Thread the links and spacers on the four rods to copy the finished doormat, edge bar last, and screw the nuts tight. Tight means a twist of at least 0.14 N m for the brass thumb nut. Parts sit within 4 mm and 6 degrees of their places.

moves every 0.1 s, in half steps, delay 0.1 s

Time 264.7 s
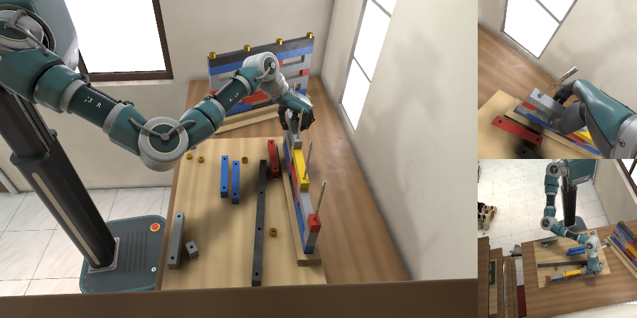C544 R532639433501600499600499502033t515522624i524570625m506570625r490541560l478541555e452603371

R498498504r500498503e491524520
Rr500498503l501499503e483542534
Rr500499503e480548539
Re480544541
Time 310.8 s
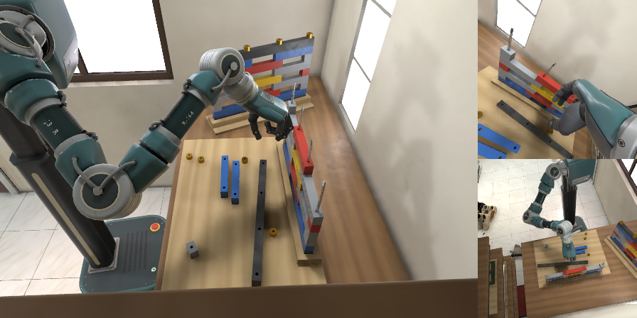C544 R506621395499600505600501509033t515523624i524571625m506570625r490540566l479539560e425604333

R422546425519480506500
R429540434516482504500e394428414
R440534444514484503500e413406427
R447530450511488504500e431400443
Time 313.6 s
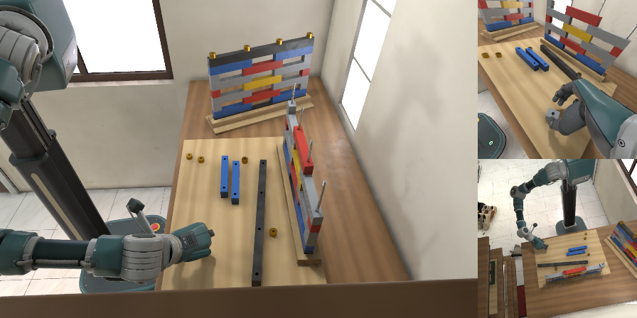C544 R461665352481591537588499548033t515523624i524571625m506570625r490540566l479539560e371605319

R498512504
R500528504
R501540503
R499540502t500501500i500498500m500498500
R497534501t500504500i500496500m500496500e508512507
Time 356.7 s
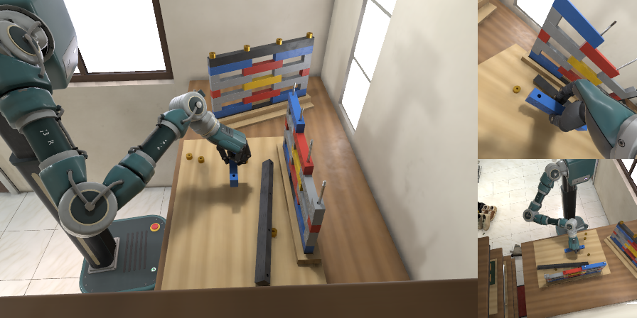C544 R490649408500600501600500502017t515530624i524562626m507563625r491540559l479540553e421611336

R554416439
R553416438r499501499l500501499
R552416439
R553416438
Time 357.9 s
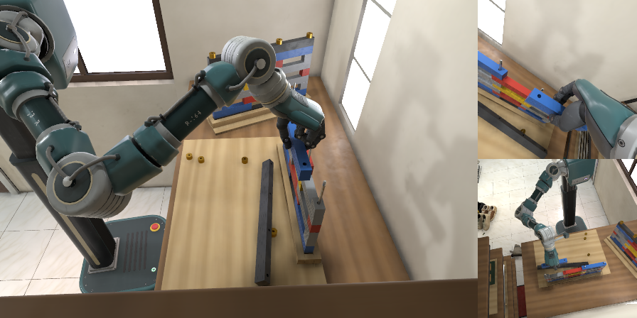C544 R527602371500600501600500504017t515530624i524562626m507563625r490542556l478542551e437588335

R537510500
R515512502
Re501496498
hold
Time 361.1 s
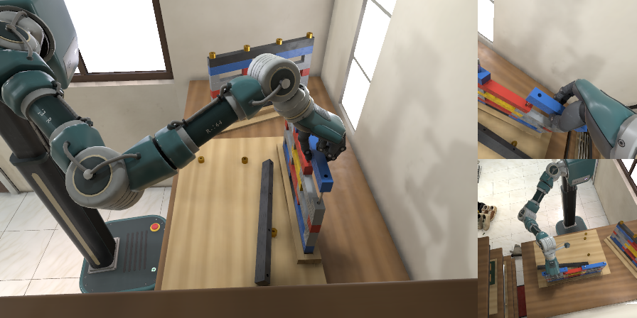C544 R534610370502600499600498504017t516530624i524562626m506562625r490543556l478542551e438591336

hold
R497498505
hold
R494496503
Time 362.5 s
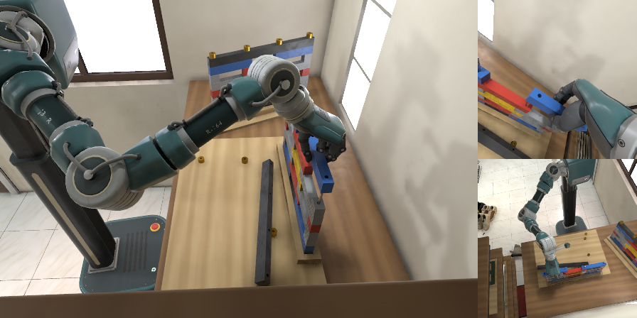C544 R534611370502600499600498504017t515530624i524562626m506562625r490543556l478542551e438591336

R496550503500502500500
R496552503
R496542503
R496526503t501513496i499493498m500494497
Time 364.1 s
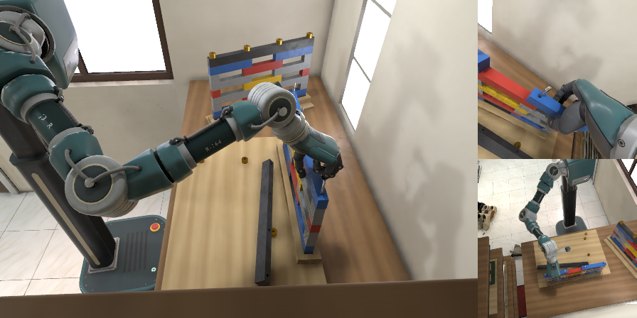C544 R534623371502600499600498502033t515523625i523571625m506571625r490541562l479539557e436595336

R469448506r500500502l500500502
R440452506502498501500r500500502
R413476505502498501500r500500502l500500501
R403506506t500497500i500502500m500503500r500500502
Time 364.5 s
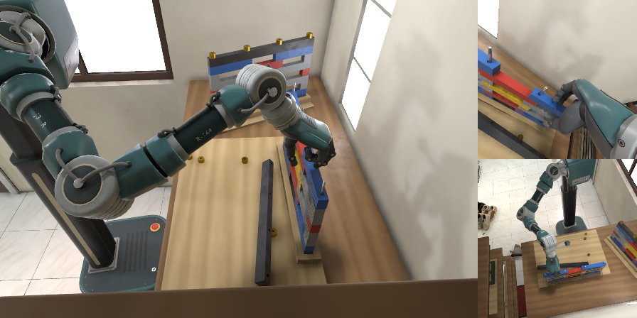C544 R524614372501600500600499503033t515523625i524571625m506571625r490541564l479539559e431593330

R421550516501506503500t500492500i500508500m500508500
R447582526502512501500t500491500i500509500m500509500r500499501e463518484
R470604534502512501500
R480608532500512500500
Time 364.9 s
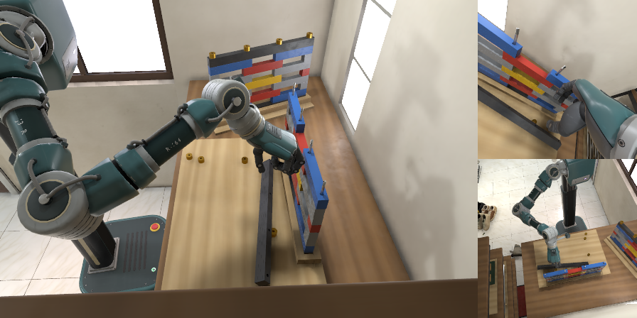C544 R512629376501600501600499497050t515514625i524580625m506580625r490540566l479539560e422596326

R484610530500510500500
R486608525500510500500
R489606517
R491600511
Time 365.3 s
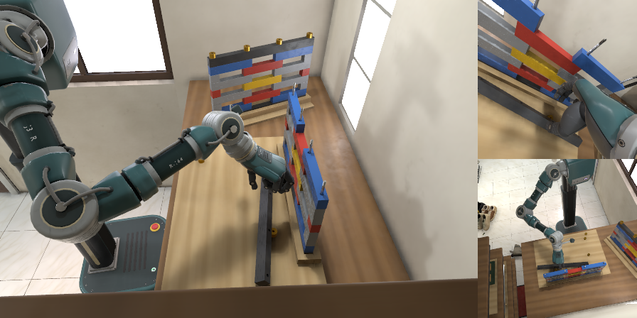C544 R510651381500600501600500490052t515514625i524580625m506580625r490540566l479539560e419606330

R494582506
R496558503
R497528501
hold
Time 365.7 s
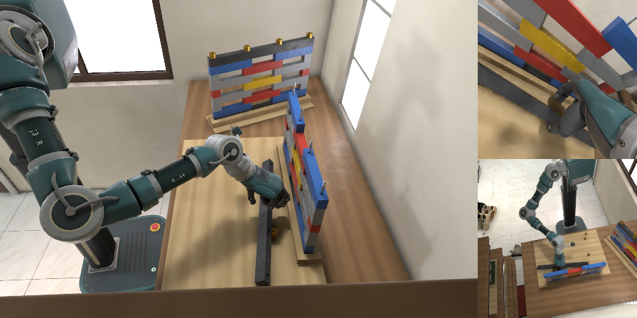C544 R509665381500600501600500490052t515514625i524580625m506580625r490540566l479539560e417611333

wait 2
R499498502
hold
R499498502
R499496502
hold
R499498502
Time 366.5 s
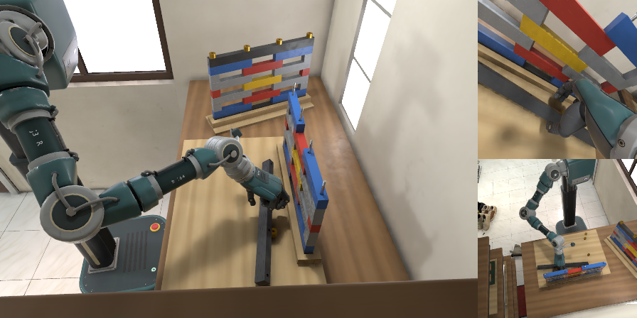C544 R510664381500600501600500490052t515514625i524580625m506580625r490540566l479539560e418611333

hold
R499502502
R497512501
R497526501
R496538503e499508506
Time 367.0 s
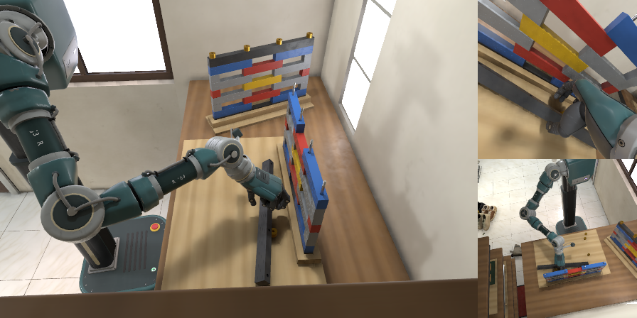C544 R510666381500600501600500490052t515514625i524580625m506580625r490540566l479539560e417612334

R498542504
R499534502
R497524501t500502500i500498500m500498500
R493512501t501507499l500500499
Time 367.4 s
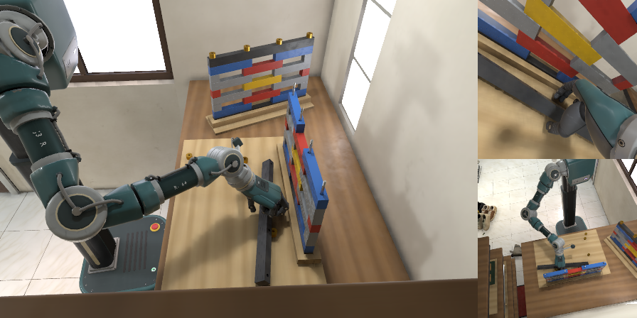C544 R510674381500600501600500490052t515514625i524580625m506580625r490540566l479539560e417614335

R492504502t500504500m500498500l501500500
R492500502t500502500l501500500
R492500502t500506499i500496500m500496499r500501499l500500499
R490502501t500502500i500495500m500495500r499500500l499500500
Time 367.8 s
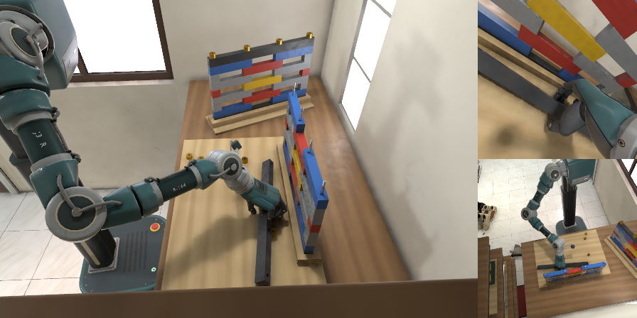C544 R509675381500600501600500490045t515518624i524578625m506578625r490540566l479539560e416614335

R490500501t500503500m500495500
R492500502i500502500m500496500r500500501l500500501
R492500502t500503500i500499500m500499500r501500500l501500500
Rt501509498i500495499m500497499r500501498l501500498
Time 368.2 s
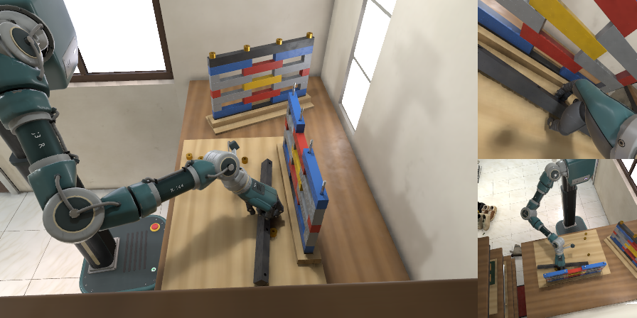C544 R507676381500600501600500490037t515522624i524576625m506572625r490540566l478539560e415614334

Rt500501500i500498500m500499500r499500500l501500500
Rr500500501
Rt500504499i500499500m500497499r500500499l500500499
Rt501512497i499494499m500494498r500500497l500500497
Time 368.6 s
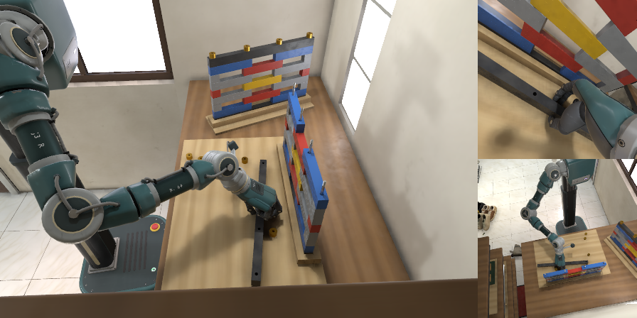C544 R507676381500600501600500490032t515525624i524573625m506571625r490540566l479539559e415614334

Rt500497501i500499501m500501501r500500501l500500501
R496498500i500500501r500500502l500500502
Rt499494501i501500500m500500501
Ri500494500m500495500
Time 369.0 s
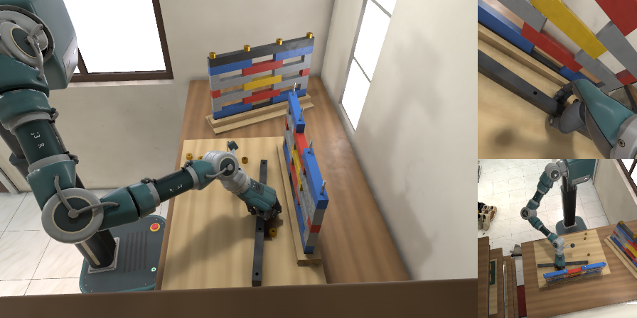C544 R507676381500600501600500490032t515524624i523571626m506570625r490540566l479539560e415614334

Ri500495500
Ri500495500m500495500
Ri500495500m500495500
Ri500495500m500499500
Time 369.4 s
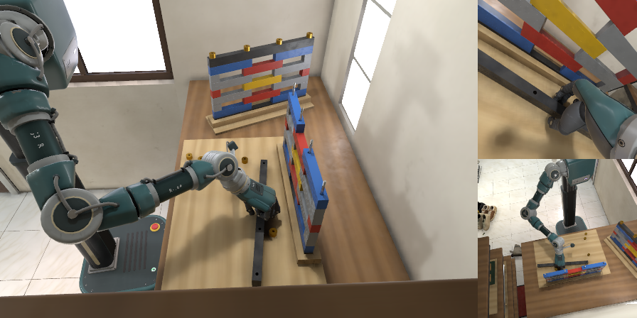C544 R507676381500600501600500490027t515523624i524565625m506565625r490540566l478539560e415614334

Rt500504500i500499499m500499499
Rt501510498i499497498m500496498r500500498l501500498
Rt501515496i499494497m500493497r500500497l501500497
R496498503t501513496i499493498r500500497
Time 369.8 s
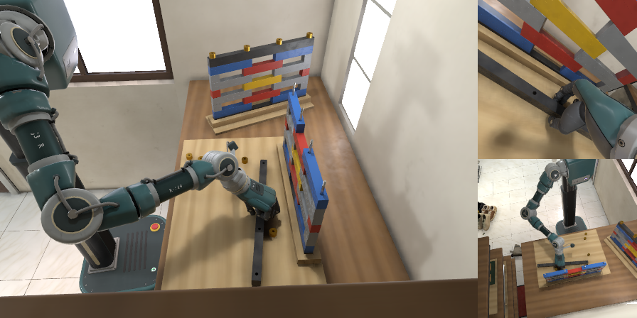C544 R507676381500600501600500490019t515529623i523563625m506563625r490540565l479539559e415614334

Rt501513497i499492498m499492497r500500497l501500497
Rt501512497r500500497
Rr500500497l500500498
Rr500500497l500500498
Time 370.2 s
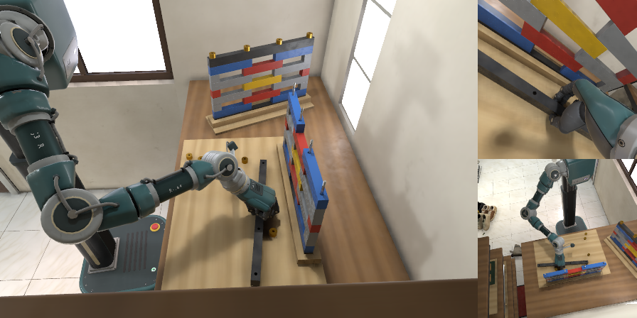C544 R507676381500600501600500490017t515529623i523562625m506562625r490540561l479539555e415614334

Rt501513496l500500498
Rr500501497l500501498
hold
R497498501
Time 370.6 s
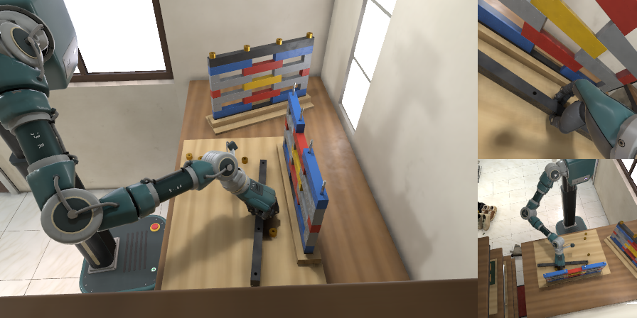C544 R507676381500600501600500490017t515529623i523562625m506562625r490541557l478541552e415614334

Rr500501499l500501499
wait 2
Rt501513497r499501499l500501499
R497494501
R497480501
R497460501
R500432504
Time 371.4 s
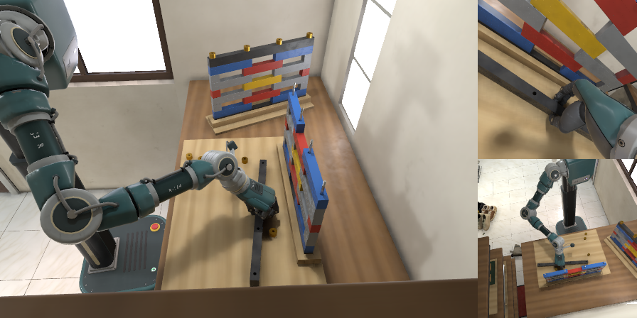C544 R506674381500600501600500490017t515529624i523561625m506561625r490542556l478542551e415613333

R503412511
R509398516500498500500
R514394524500494500500
R517392528500492500500e536470501
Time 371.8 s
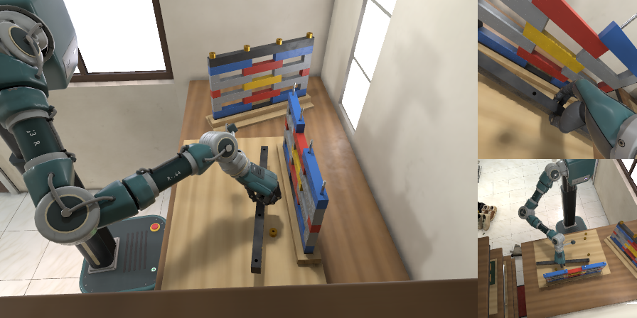C544 R508656383500600501600500491017t515529624i523561625m506561624r490542556l478542551e419608331

R516392529500494500500e540470506
R516392529500494500500e542472512
R516392529500494500500e545474518
R516392529500494500500e547474522
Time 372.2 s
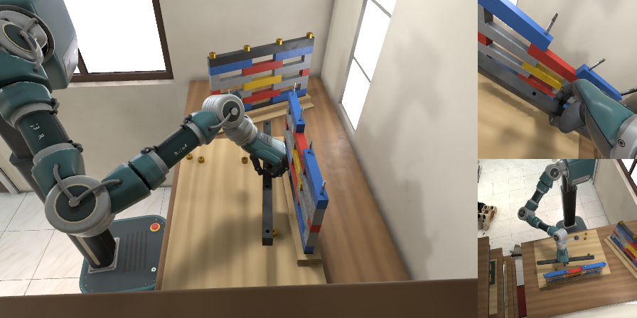C544 R511635389501600501600499496017t515529624i523561625m506561624r490542556l478542551e428602334

R518394530500494500500e550472525
R518392530500494500500
R522394530500494500500
R532400529500494500500
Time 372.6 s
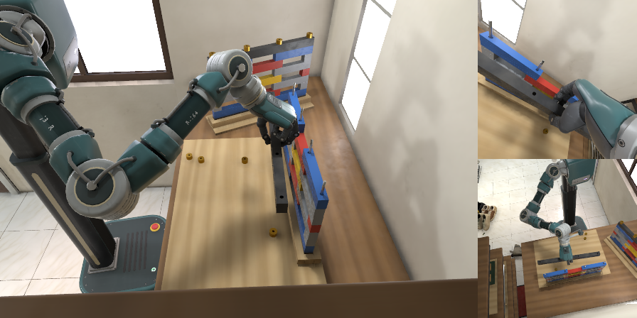C544 R515613394501600501600499501017t515529624i523561625m506561624r490542556l478542551e438596340

R546412528500494500500
R560444519
R567480512
R554506505
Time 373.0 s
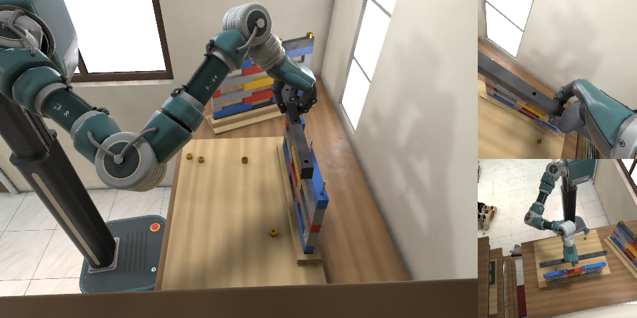C544 R526599399500600501600500504017t515529624i523561625m506561624r490542556l478542551e448590349

R533512502
R512510500
hold
hold
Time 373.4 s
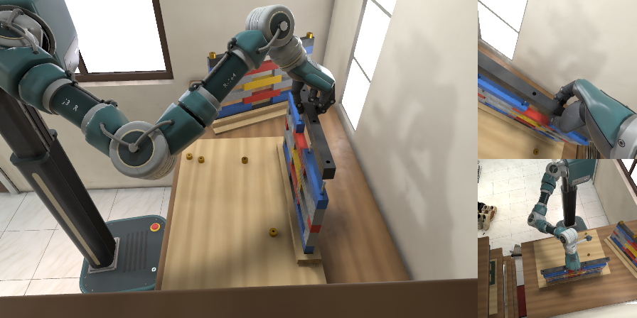C544 R533601399500600501600500504017t515529624i523561625m506561624r490542556l478542551e450590352

hold
R501512503501500503500
R503522504501500507500
R501520503501500507500t501514496m500494498r500501500
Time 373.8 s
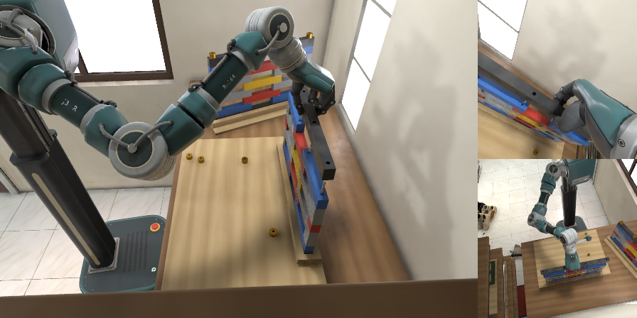C544 R533603399499600501600501504017t515529624i523561625m506561624r490542556l478542551e450591352

R499508502
R497504501
R495508502t501516495i499491498m500492497
R496512503
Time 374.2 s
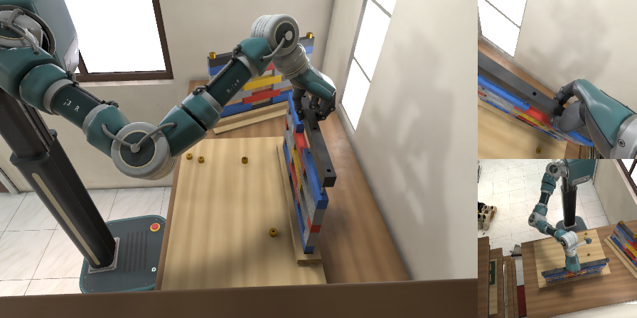C544 R534605399497600501600503504017t515529624i523561625m506562625r490543556l478542551e450592352

R496514503
R497514501
R497514501
R497508501
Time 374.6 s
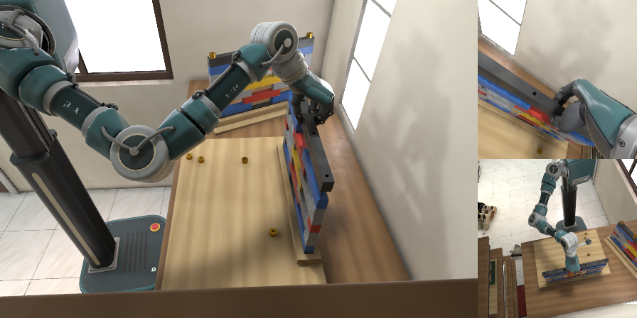C544 R534609399497600501600503504017t515529624i524561625m507561625r490543556l478542551e449593352

hold
hold
hold
R496494503497500496500
R495492504495500493500
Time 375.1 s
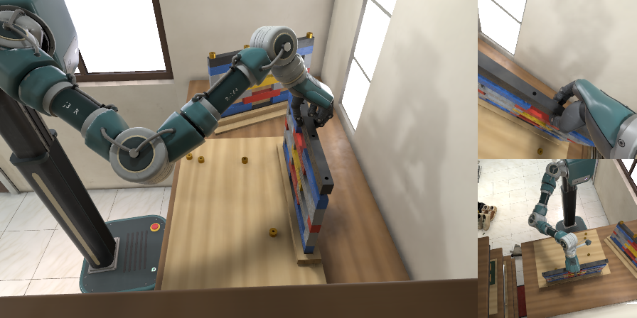C544 R534610399497600501600503504017t515529624i524561625m507561625r490543556l478542551e448594352

hold
hold
R497498501
R497500501
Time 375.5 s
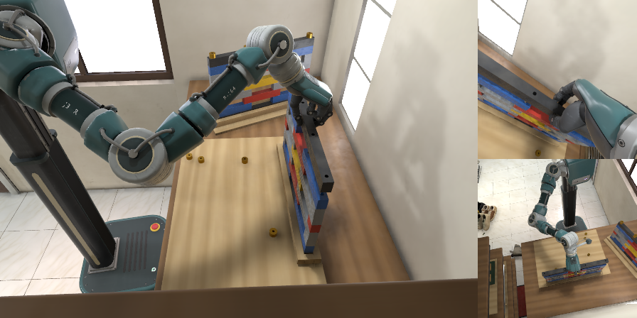C544 R533609399500600499600500504017t515529624i524561625m507561625r490543556l478542551e448594352

hold
hold
hold
R496494503496502498500
R495492502
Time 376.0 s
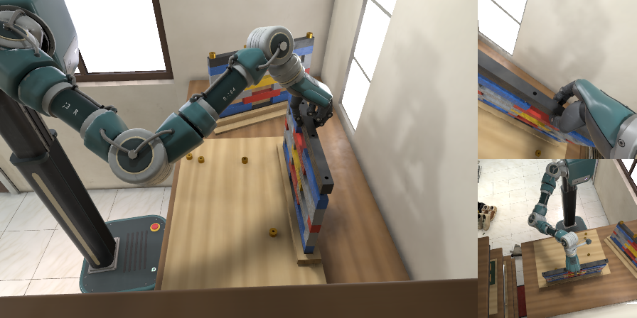C544 R533610399500600499600500503017t515529624i524561625m507561625r490543556l478542551e448594352

R496492503496500498500
hold
R499498502
R499498502
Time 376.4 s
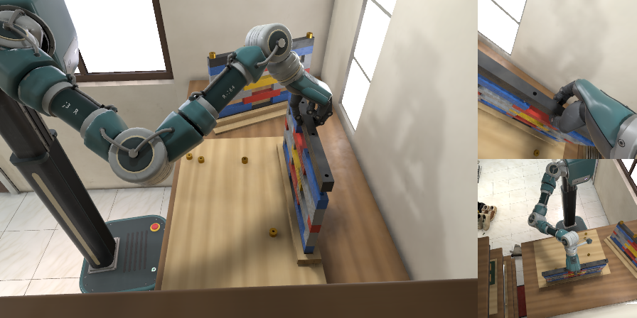C544 R533609399501600497600499503017t515529624i524561625m507561625r490543556l478542551e448594352

R498496504
R495496504
hold
R495498502
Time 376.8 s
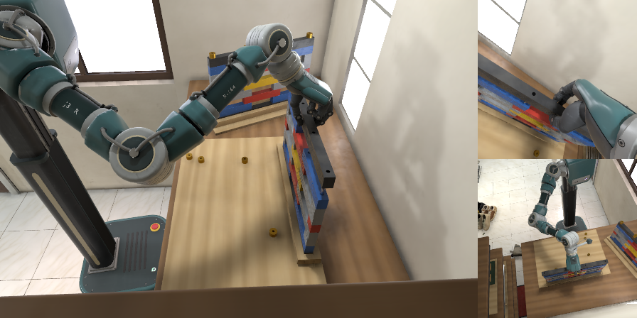C544 R533609399501600497600499503017t515529624i524561625m507561625r490543556l478542551e448594352

R497500501
R497502501
hold
hold
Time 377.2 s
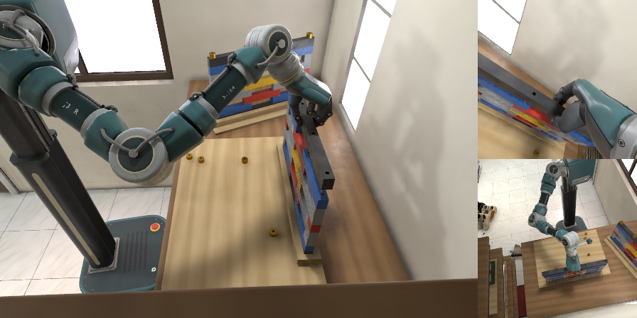C544 R533610399501600497600499503017t515529624i524561625m507561625r490543556l478542551e448594352

hold
R497490501502500501500
R497486501504500500500t502516496
R497486501504500500500
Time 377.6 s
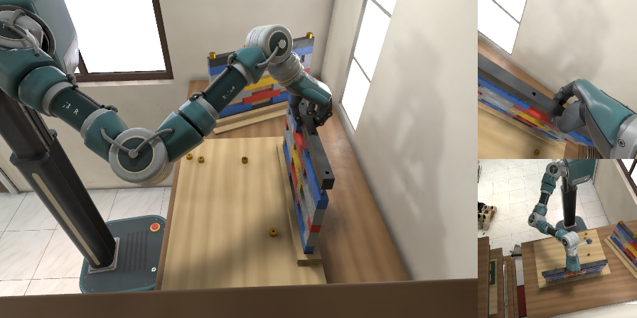C544 R533609399500600499600500503017t515529624i524561625m507561625r490543556l478542551e448594352

R497490501504502500500
hold
hold
R496500503
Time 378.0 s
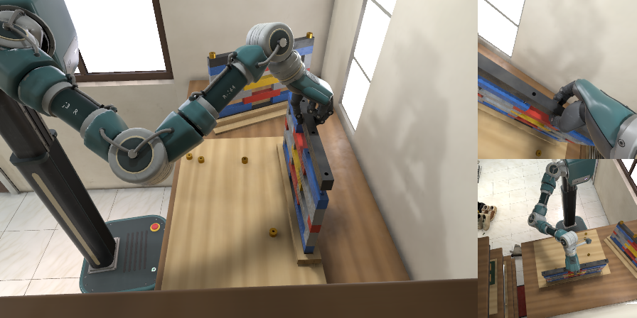C544 R533608399500600501600500502017t515529624i524561625m507561625r490543556l478542551e448593352

R496502503
R496506503
R497506501
R497504501
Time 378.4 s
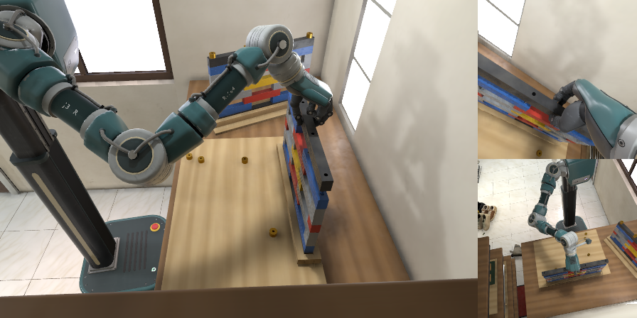C544 R533610399500600501600500502017t515529624i524561625m507561625r490543556l478542551e448594351

hold
hold
hold
R499510502502500501500
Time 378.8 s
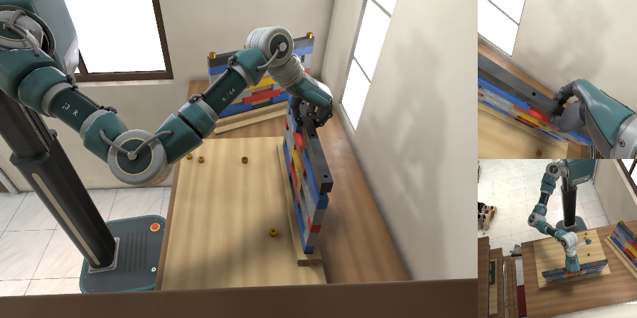C544 R533610399500600501600500502017t515529624i524561625m507561625r490543556l478542551e448594351

R499522502
R497526501501500503500
R496520503t502512497i499493498m499494498e497502496
R496510503t501504499i500498499m500498499
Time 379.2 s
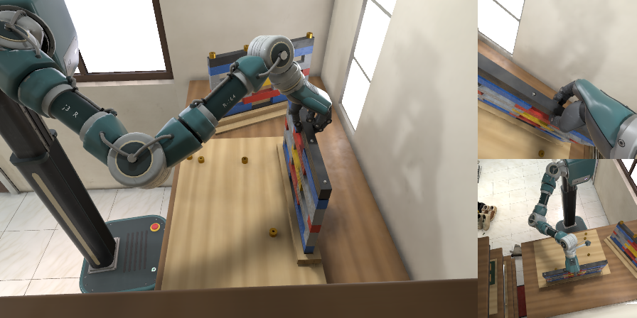C544 R534615399499600502600501502017t515529624i524561625m507562625r490543556l478542551e447596351

R497502501t500499500i500501500m500501500
Rt500499500i500501500m500501500
Rt500499500i500502500m500502500
Rt500498500i500502500m500502500
Rt500495500i500507500m500507500r500499501l500499501
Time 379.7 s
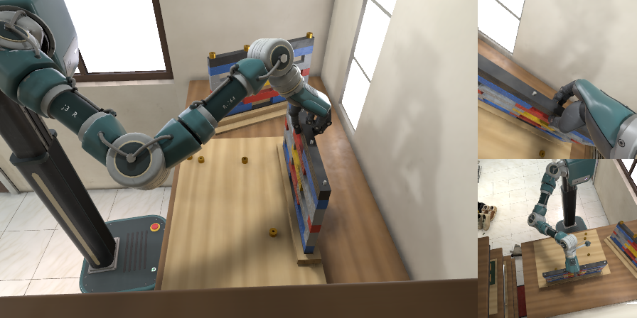C544 R534615399499600502600501502022t515526624i524564626m507564626r490543556l478542551e447596351

Rt500495500i500507500m500507500r500499502
R496500503t500497500r500498506l501498505
R496502503r500499504l501499503
Rt500501500r500498504l501499506
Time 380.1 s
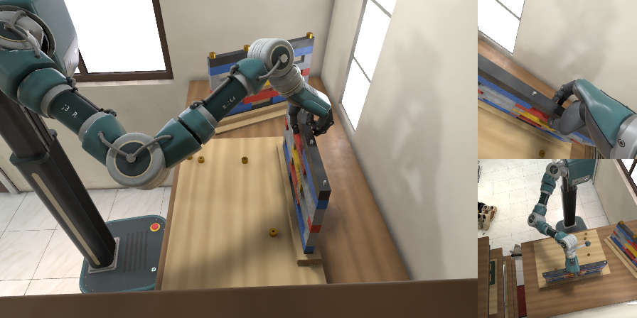C544 R534616399499600502600501502034t515522624i524571626m507571626r490541561l478540555e447596351

R496500503r500498503
Rr500499503l500499504
hold
Rr500501502
R496488503
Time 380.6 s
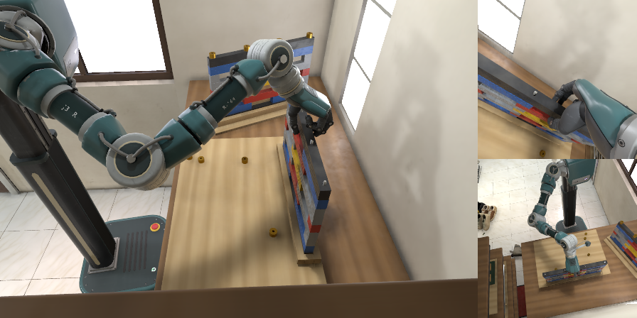C544 R533616399499600502600501502033t515523624i524571626m507571626r490539564l478539559e447596351

R496468503498498499500
R481450501
R452448501497498496500
R423462503
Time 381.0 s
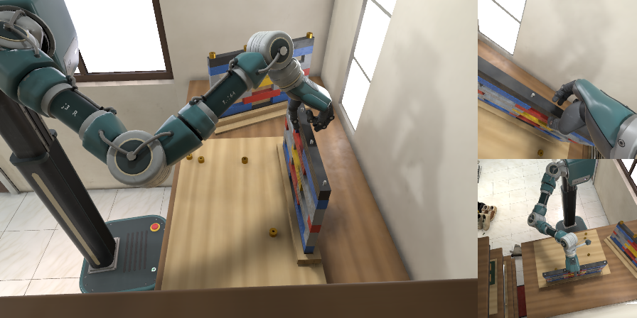C544 R531609399499600501600501503033t515523624i524571626m507571626r490540566l478539560e446594349

R401486509
R406514521499492502500t500501500i500499500m500498500
R431534535499478502500
R455552548501466503500
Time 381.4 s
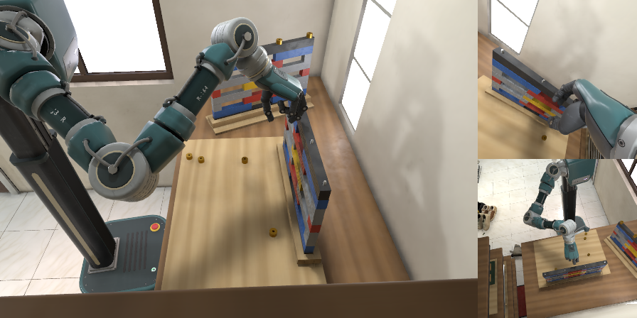C544 R513608402501600500600499507032t515524624i524570626m507570626r490540566l478539560e440597342

R465568559501462503500
R466576566502460501500
R464576569500460500500
R464576569500460500500
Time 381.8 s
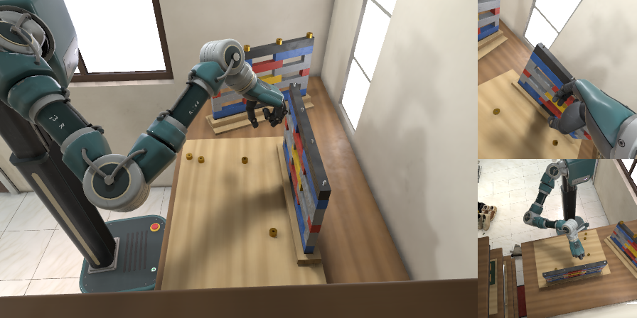C544 R507622414500600500594500534030t515524624i524570626m507569626r490540566l478539560e436604343

R466576570500462500500
R469576565503462499500e491524513
R470572559503462499500e491520511
R473568549503464499500e492520514
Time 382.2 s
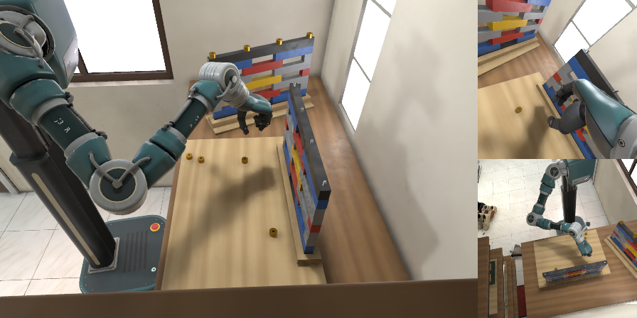C544 R500638428500600500581500558030t515524624i524570626m507569626r490540566l478539560e435609347

R477570542500468500500
R481578535500478500500
R485590528
R489588519
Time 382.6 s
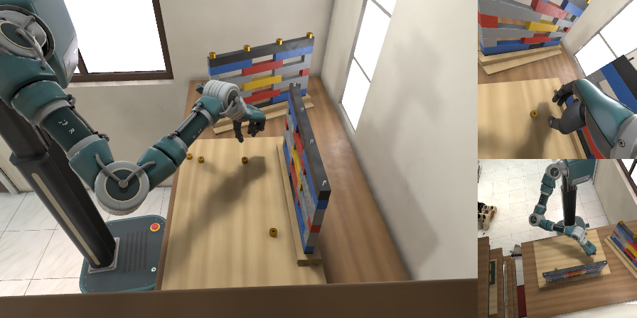C544 R496653436500600501568500573030t515524624i524570626m507569626r490540566l478539560e432615351

R493570508
R496544503
R497520501
hold
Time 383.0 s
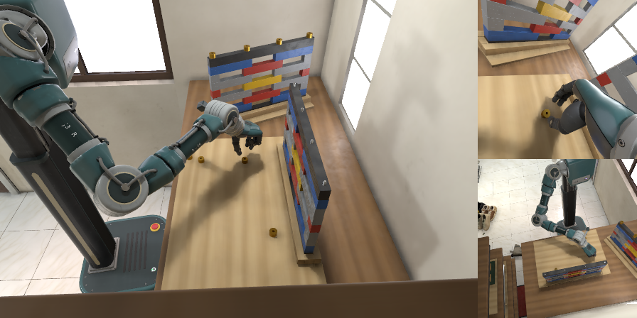C544 R496666437500600501568499573030t515524624i524570626m507569626r490540566l478539560e430619353

hold
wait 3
R500498500
hold
hold
